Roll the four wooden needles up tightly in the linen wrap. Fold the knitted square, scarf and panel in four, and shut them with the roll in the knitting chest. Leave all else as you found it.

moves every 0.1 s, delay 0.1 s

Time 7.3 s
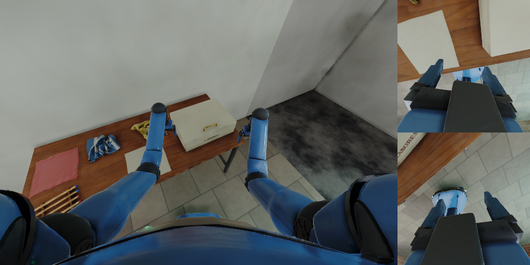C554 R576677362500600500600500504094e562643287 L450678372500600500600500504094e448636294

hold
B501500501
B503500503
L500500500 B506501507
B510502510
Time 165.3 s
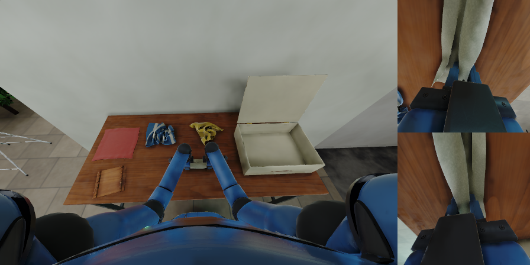C554 R518717338500600499496501600029e547652264 L481717336500600500504500400025e454651261

R500494500 L500495500
R500492500 L500492500
R500489500 L500489500
R500487500 L500487500
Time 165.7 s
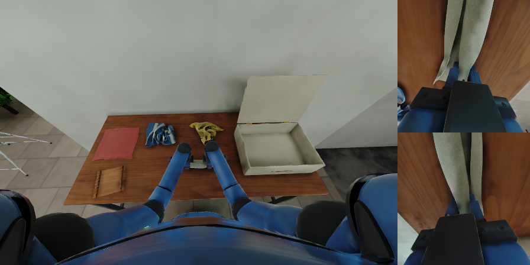C554 R518714338500600500496500600028e547652263 L481714336500600500504500400025e454651260

R500485499 L500485500
R500485500 L500484500
R500485500 L500485500
R501485500 L500486500
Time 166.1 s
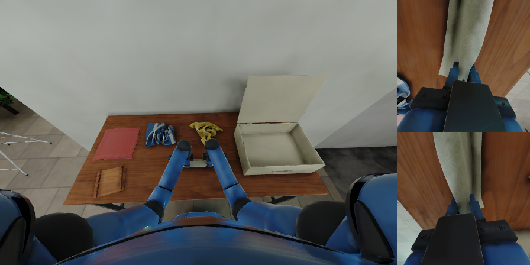C554 R518707338500600500496500600028e547652263 L481707336500600500504500400025e454651260

R500488500 L500488499
R500490500 L500490500
R500492500 L500492500
R500495500 L500495500
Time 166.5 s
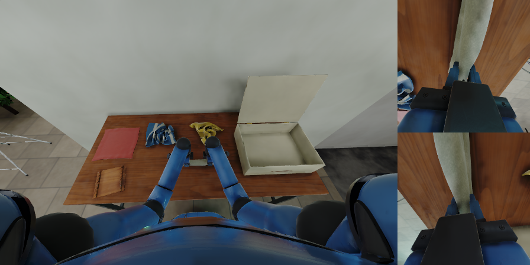C554 R518703338500600500496500600028e547652264 L481703336500600500504500400025e454651261

R500498500 L500498500
R500499500 L500499500
hold
hold
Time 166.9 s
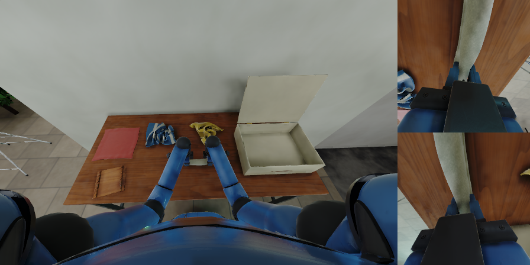C554 R518702338500600500496501600028e547652264 L481702336500600500504500400025e454651261

hold
hold
hold
hold
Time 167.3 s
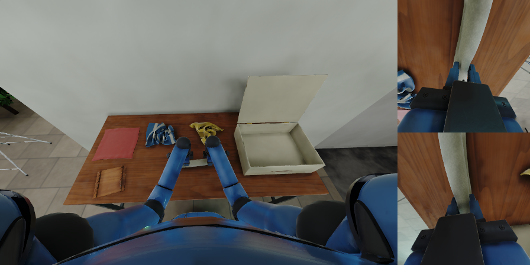C554 R518702338500600500496500600027e547652264 L481702336500600500504500400024e454651261

hold
hold
hold
hold
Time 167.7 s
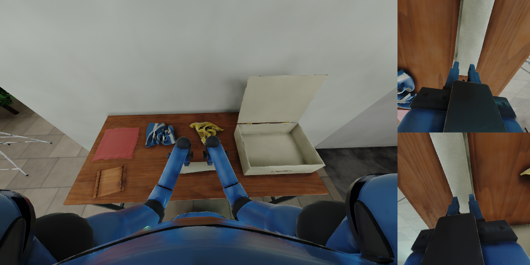C554 R518702338500600500496500600026e547652264 L481702336500600500504500400024e454651261

L497500499500500497505
L495499499500500496500
hold
L499499500500500499500
